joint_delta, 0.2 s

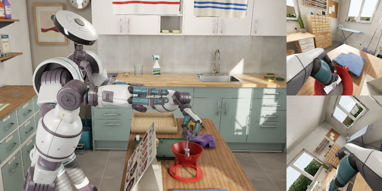R joints 26 43 52 123 66 -68 79, 549 -599 1393, 79 61 -6, 61 -79 3, 119, tips 21 -14 152, 30 130 154, 6 130 155. L joints 65 30 -48 102 66 -62 37, 697 -64 1010, -25 -52 -82, -90 44 0, 0, tips 22 -46 153, 24 -70 155, 9 -56 79. Torso joints 511. Base. Camera 640 -1474 1612, -13 96 -26, 99 13 1

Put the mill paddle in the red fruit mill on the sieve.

L497501499509475494538501t503487496i502513496m500500500 B500500500
